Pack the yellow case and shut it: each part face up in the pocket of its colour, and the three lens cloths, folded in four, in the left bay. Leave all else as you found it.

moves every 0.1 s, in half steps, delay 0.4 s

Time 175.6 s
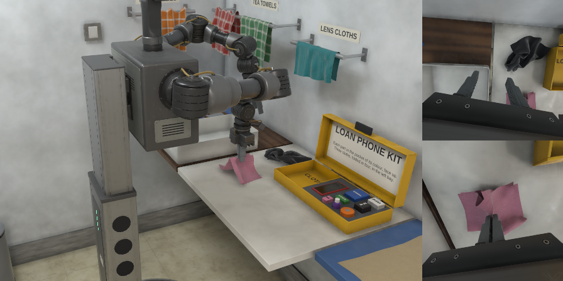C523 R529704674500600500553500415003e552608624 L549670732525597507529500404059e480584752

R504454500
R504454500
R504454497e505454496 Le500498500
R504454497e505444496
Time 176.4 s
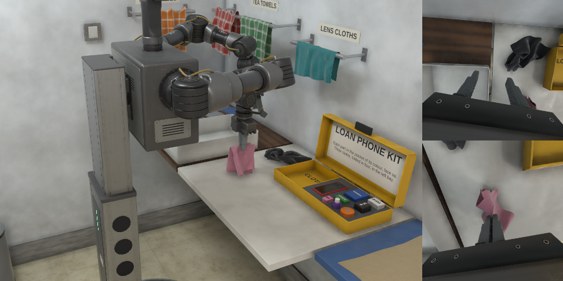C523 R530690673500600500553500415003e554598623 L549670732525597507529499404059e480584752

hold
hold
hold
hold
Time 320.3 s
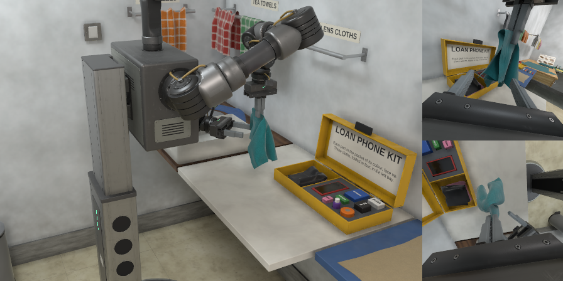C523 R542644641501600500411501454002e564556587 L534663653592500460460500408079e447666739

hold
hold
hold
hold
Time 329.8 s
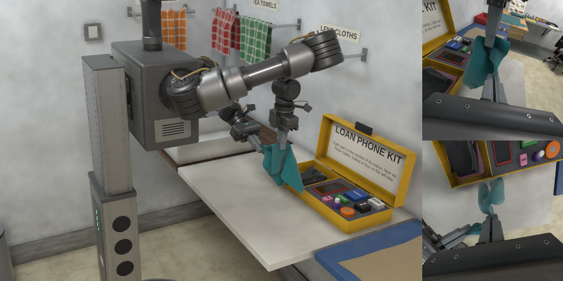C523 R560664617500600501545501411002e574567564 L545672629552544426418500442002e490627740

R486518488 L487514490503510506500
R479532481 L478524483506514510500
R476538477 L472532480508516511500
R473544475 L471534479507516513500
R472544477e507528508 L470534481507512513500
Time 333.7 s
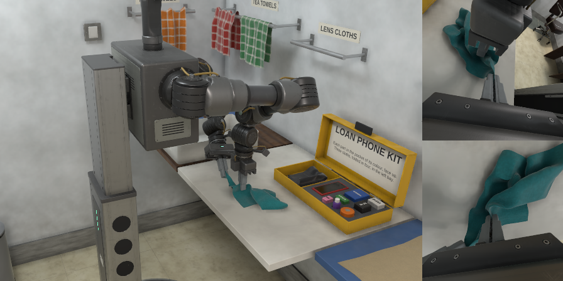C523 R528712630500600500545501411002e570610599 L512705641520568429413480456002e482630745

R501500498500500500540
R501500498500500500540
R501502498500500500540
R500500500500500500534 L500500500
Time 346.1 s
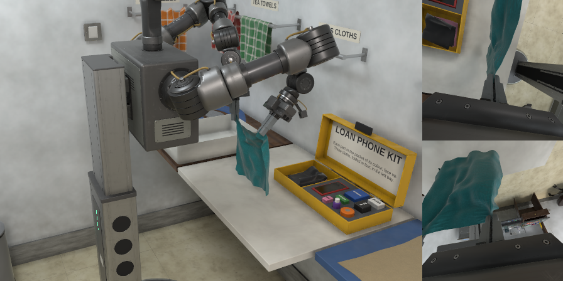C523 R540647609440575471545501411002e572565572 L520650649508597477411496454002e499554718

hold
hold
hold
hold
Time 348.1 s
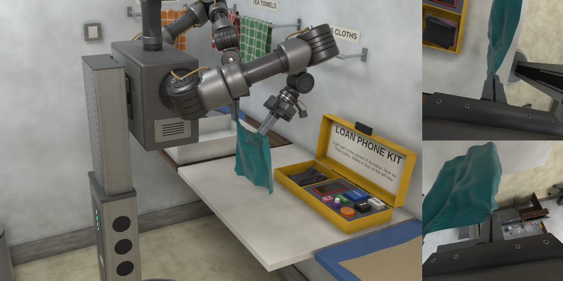C523 R540647609440574470545501411002e572565572 L520650649508597476411496454002e499554718

hold
R498510499 L498508499
R497520498 L497520498
R495532497 L495532497
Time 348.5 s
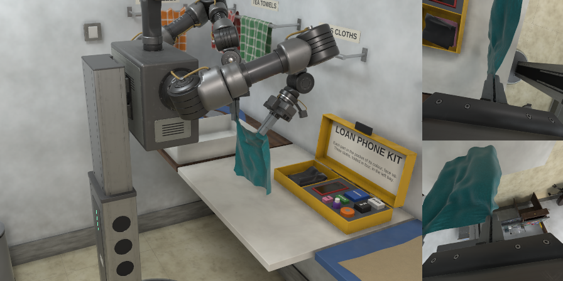C523 R540647609440574470545501411002e572565572 L520650649508597476411496454002e499554718

R495538497 L495540497
R498542499 L498542499
R502542501 L502542501
R510540506501500498500 L510540506e515526494
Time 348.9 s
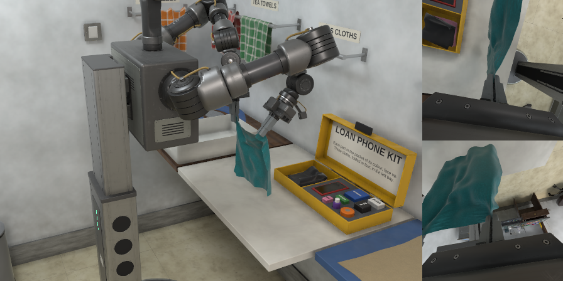C523 R540649609440574470545501411002e573567572 L520652649508597476411496454002e500556718

R517536510502500497500 L517536510e512524500
R524534511503500495500 L523532513e509528505
R527532513503500495500 L524530514
R528530516503500495500 L526530515501500498500
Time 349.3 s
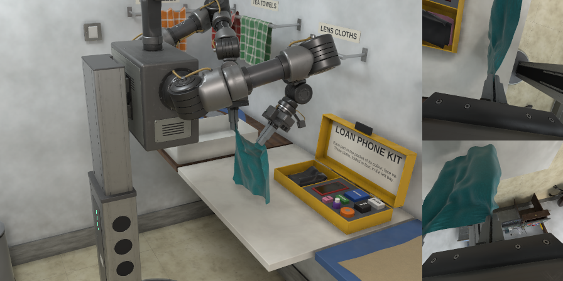C523 R539657609440574470545500411002e575573573 L520660648508597476411496454002e504562718

R526530515 L529530514
R527532513502500497500 L527532513
R527532513502500497500 L527532513501500498500
R527530513503500495500 L526530515
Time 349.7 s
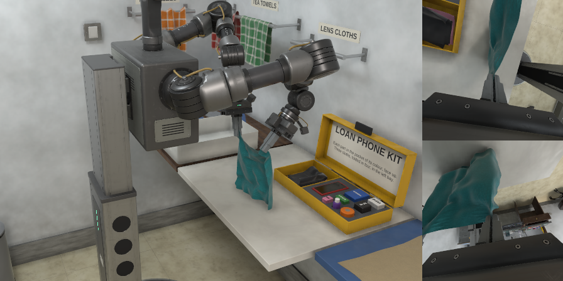C523 R544665611442576471545501411002e575576577 L524667651507597476411496454002e506568718

R527532513 L526530515501500498500
R527532513500500496500 L526530515501500498500
R526532515502500497500 L527532513
R526530515502500497500 L527530513501500498500
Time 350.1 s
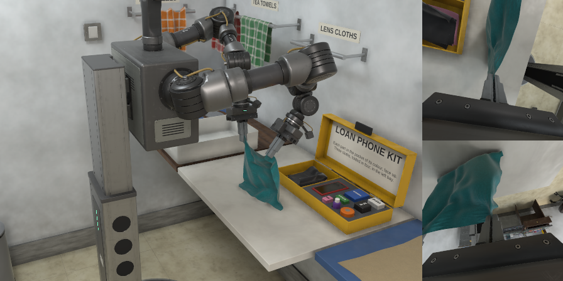C523 R549671614444578472545501411002e575580581 L530674653508597477411497454002e507574719

R527532513502500497500 L527532513501500498500
R527530513503500495500 L527530513
R524530514 L524530514501500498500
R521524512502500497500 L521524512
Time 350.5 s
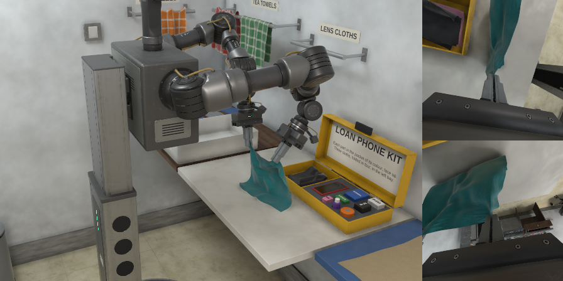C523 R555677617446580473545501411002e574584586 L535680656509597477411498454002e508579720

R516518509 L514518508501500498500
L507508504
hold
hold
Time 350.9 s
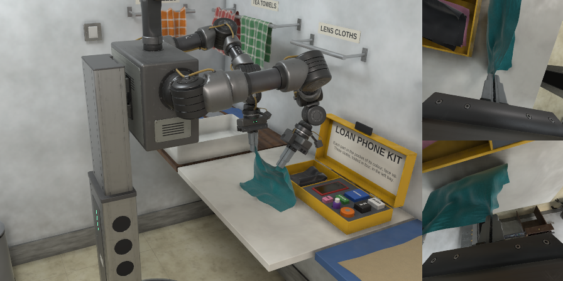C523 R560684620447581475545501411002e573588590 L541686659510597478411499454002e510584720

hold
R500500500
hold
hold
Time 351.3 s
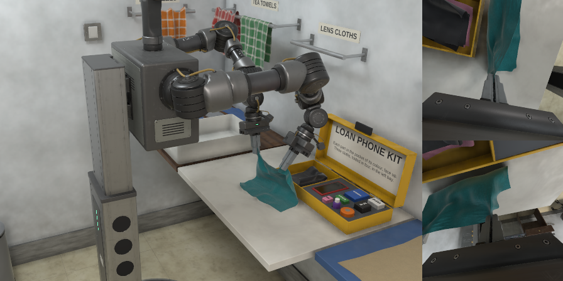C523 R562686621448582475545501411002e573590592 L543689660511597478411500454002e510586720

R498506499502498497500 L496504495501498498500
R497510496503494495500 L492510493502496497500
R498516495504492493500 L488518489503492495500
R497520496505490491500 L485520487506490494500e512506479
R496524495505490491500 L483522486507490492500
R497524494505490491500e508516486 L483522486507490492500
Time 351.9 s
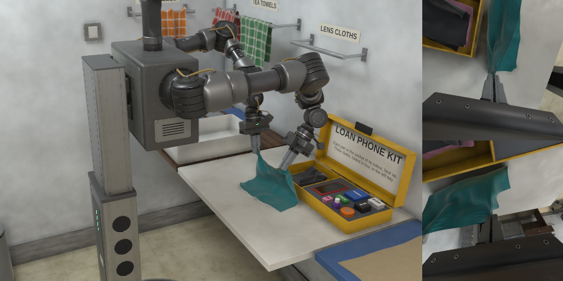C523 R562686621449582475545501411002e573590592 L543689660511597479411500454002e510587720

R495524493506490490500e508520482 L483524486507490492500
R493526492507490488500e508520477 L483524486507490492500
R492526491509492489500 L485524487507492492500
R490526490510494487500 L484524488508492491500
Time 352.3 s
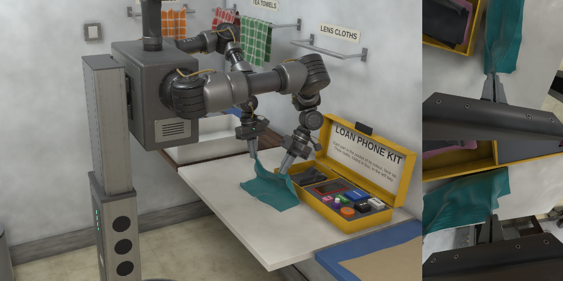C523 R562690620455586474551501414002e573591591 L540693658517597483414505449002e512588716

R487526490511494485500 L485524489508494491500
R485528489510494487500 L486524488509494492500
R488528489510494487500 L486526488509494492500
R488526489510494487500 L486524488508494491500
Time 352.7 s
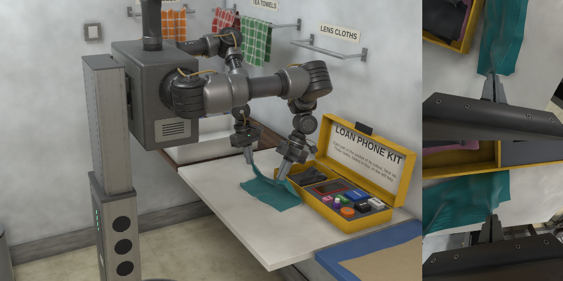C523 R561696618464590476557501418002e575594586 L536698655523597488418512444002e515592711

R490520490509496489500 L489520491506496494500
R492514493507498492500 L492512493505496496500e507524483
R497508498 L497506498
hold
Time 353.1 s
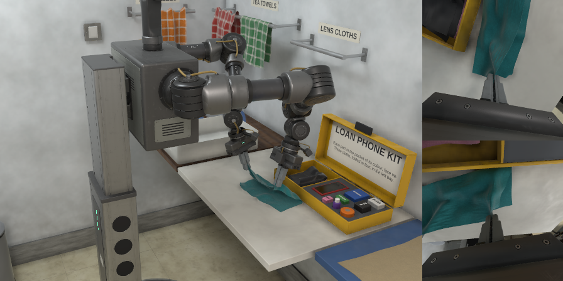C523 R558701616473594481560501420002e577597581 L534703652529596495422521441002e518597703

R500500500
hold
hold
hold
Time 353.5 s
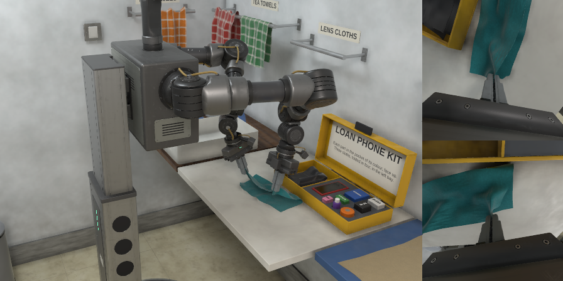C523 R557705615479597485562501422002e578598578 L532706651533595499425526439002e519601699

hold
R498504499501498498500 L498504499501500498500
R496510495502498497500 L497510498502500497500e501520498
R492518493504500493500 L495516497503500495500e497536496
R495522493507502492500 L493518496506500494500e500540491
R492524493508500491500 L493520496506500494500e500538484
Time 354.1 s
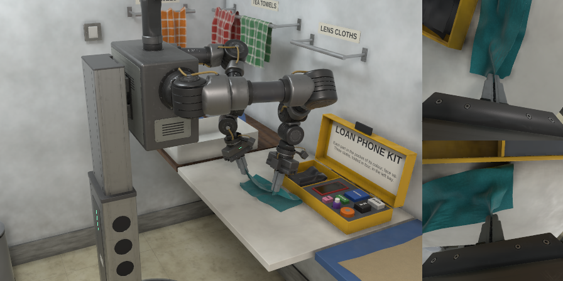C523 R557705615479597485562501422002e578598578 L532706651533595499425526439002e519601699

R492522493508500491500e504524481 L494520494506500494500e499540486
R491522492507500492500e503530479 L494522494507500492500e501540482
R493522492507500492500e501530478 L494520494505500491500e499538481
R494518494506500494500e501522487 L496516495504500493500
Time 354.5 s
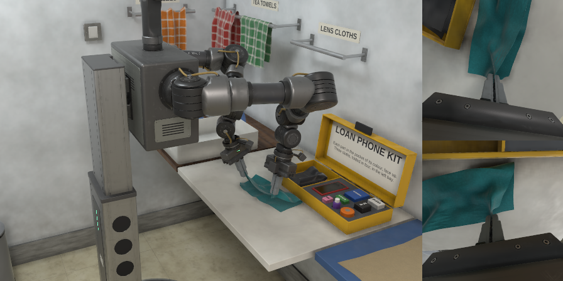C523 R556708613483598487562501422002e578600576 L531709650536593501425529440002e519607698

R497512498505500496500e500512491 L497510498
R498506499502500497500e500506496 L498504499
R498502499
hold
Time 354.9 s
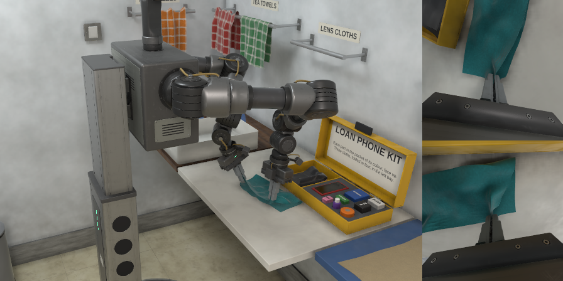C523 R554713612489599492562501422002e578606573 L530713649540591505427535442002e519615694

hold
R500500500500500500496
hold
hold
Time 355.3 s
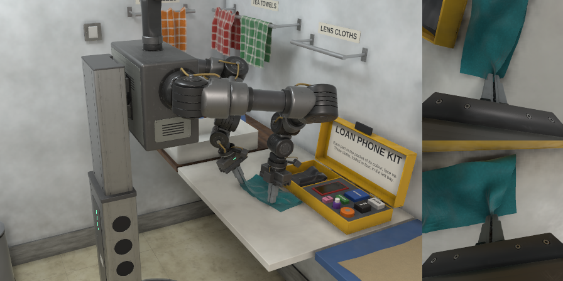C523 R554714611492599494562501422002e579607571 L529715649541591506428537442002e519617693

R500500500500500500509
R501500498
R503500495500500500509
R504500493
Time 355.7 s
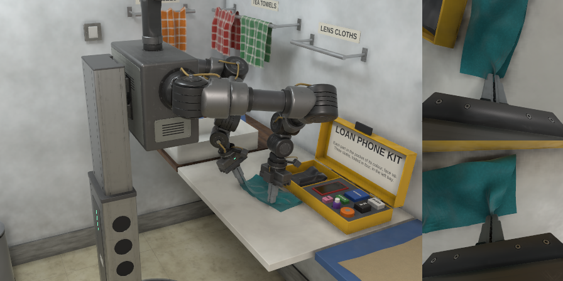C523 R554714611492599494562501422002e578607572 L529715649541591506428537442002e519617693

R507500492
R507500492
R507500492
R506500490
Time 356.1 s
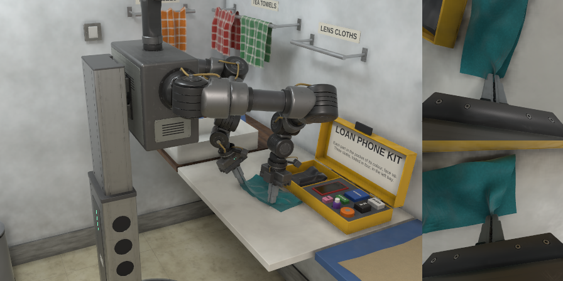C523 R554714611492599494562501422002e579607571 L529715649541591506428537442002e519617693

R508500491
R508502491500500500509
hold
hold
